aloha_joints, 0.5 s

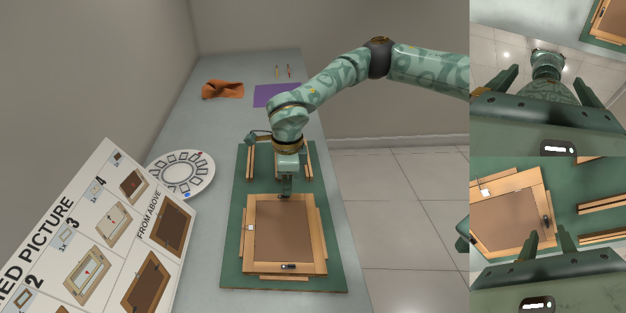R joints 102 56 -96 101 -123 103 14, 513 -302 73, 0 -1 -100, -1 -100 1, 39. L joints 147 26 -98 117 163 -102 118, 342 67 296, 0 0 -100, 0 -100 0, 110. Torso joints 251. Base. Camera 543 185 572, 14 -76 -63, -99 -9 -12
[2.560, 0.458, -1.703, 2.049, 2.852, -1.773, 2.055, 1.00, 1.780, 0.978, -1.668, 1.769, -2.150, 1.794, 0.239, 0.36, 0.251, 0.000, 0.000, 0.000]

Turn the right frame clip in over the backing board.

[2.560, 0.458, -1.703, 2.050, 2.853, -1.773, 2.055, 1.00, 1.710, 0.968, -1.671, 1.749, -2.166, 1.724, 0.268, 0.00, 0.251, 0.000, 0.000, 0.000]
